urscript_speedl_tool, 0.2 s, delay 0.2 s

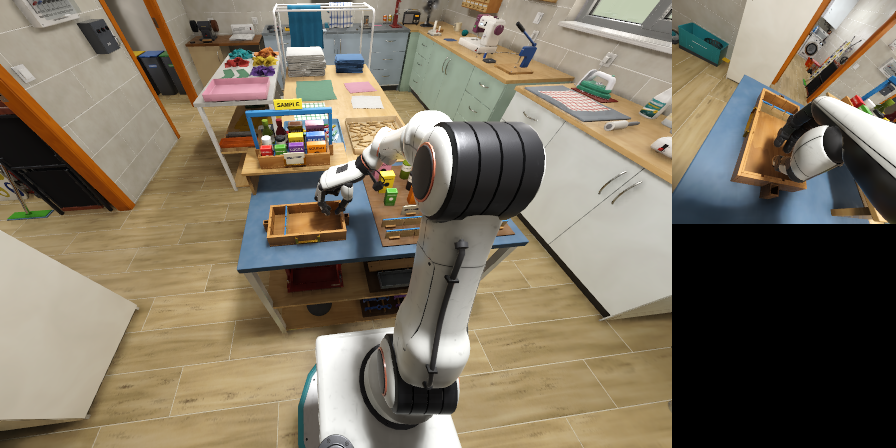R -11 580 558, -8 100 -2, -99 -8 13, 14, tips 21 49 176, 34 84 178, 9 84 178, -14 57 94, -30 56 85. Base. Camera 686, 0 76 65, 100 0 0

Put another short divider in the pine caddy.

speedl(in_tool([-0.076, -0.222, -0.018, 0.00, -0.05, 0.60]), a=5)
rq_move(230)
set_thumb([0.000, 0.000, 0.000])
set_index([0.000, 0.000, 0.000])
set_middle([0.000, 0.000, 0.000])
set_ring([0.000, 0.000, 0.000])
set_little([0.000, 0.000, 0.000])
set_base([0.000, 0.000, 0.00])
